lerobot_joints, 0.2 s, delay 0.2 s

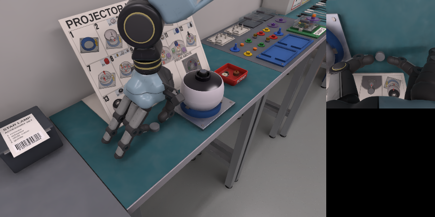R joints 69 61 63 115 -71 56 -46, 605 -229 17, -1 0 -100, 20 98 0, 32, tips 0 -29 158, 30 124 157, 0 27 160, -30 125 157. Torso joints 479. Camera 313 72 439, 49 -57 -66, -78 -62 -4
{"j1.pos": 68.9, "j2.pos": 61.3, "j3.pos": 63.0, "j4.pos": 114.5, "j5.pos": -70.8, "j6.pos": 56.2, "j7.pos": -45.8, "grip.pos": 21, "thumb_x.pos": 0.0, "thumb_y.pos": -28.7, "thumb_z.pos": 157.9, "index_x.pos": 30.3, "index_y.pos": 124.4, "index_z.pos": 157.0, "middle_x.pos": 0.0, "middle_y.pos": 26.5, "middle_z.pos": 159.9, "ring_x.pos": -30.3, "ring_y.pos": 124.7, "ring_z.pos": 157.1, "t1.pos": 478.6}

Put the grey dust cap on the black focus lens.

{"j1.pos": 68.7, "j2.pos": 61.6, "j3.pos": 62.6, "j4.pos": 114.4, "j5.pos": -71.2, "j6.pos": 55.8, "j7.pos": -45.9, "grip.pos": 14, "thumb_x.pos": 0.0, "thumb_y.pos": -23.7, "thumb_z.pos": 157.9, "index_x.pos": 30.3, "index_y.pos": 124.3, "index_z.pos": 157.0, "middle_x.pos": 0.0, "middle_y.pos": 20.0, "middle_z.pos": 159.9, "ring_x.pos": -30.3, "ring_y.pos": 125.0, "ring_z.pos": 156.9, "t1.pos": 478.6}
